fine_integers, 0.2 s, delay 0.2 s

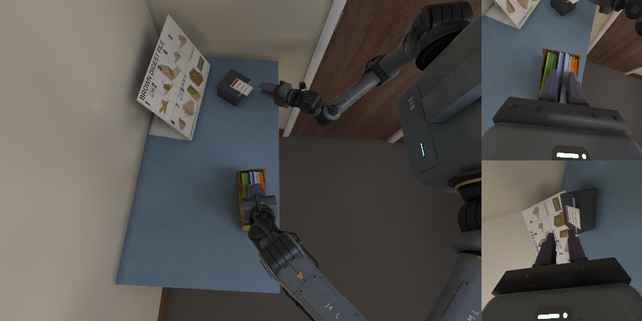R 450 -334 964, 82 -49 -31, -26 16 -95, 26. L 477 121 1051, 10 -74 -67, -99 -13 0, 22. Base. Camera 529 342 1828, 0 -38 -93, -100 -5 2
44974,-33388,96385,-10638,18737,-13670,2595,47652,12083,105128,18538,-16182,8250,2151,0,0,0

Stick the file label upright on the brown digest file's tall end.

45018,-33368,96397,-10635,18734,-13668,2595,47703,12150,105248,18533,-16176,8264,3651,0,-4,0
